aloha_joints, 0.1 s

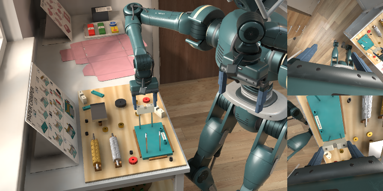R joints 96 70 -112 129 -98 77 0, 335 -273 148, -1 -1 -100, 87 -50 -1, 73. L joints 138 44 -107 95 -54 105 -129, 405 218 478, 0 0 -100, 0 -100 0, 110. Torso joints 410. Base. Camera 1103 657 1065, -51 -63 -58, -75 66 -4
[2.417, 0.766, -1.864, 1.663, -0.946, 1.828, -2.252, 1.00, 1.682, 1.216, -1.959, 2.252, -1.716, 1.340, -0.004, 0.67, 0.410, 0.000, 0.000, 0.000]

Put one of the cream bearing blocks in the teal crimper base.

[2.417, 0.766, -1.864, 1.662, -0.946, 1.828, -2.252, 1.00, 1.671, 1.213, -1.963, 2.249, -1.730, 1.330, -0.001, 0.56, 0.410, 0.000, 0.000, 0.000]
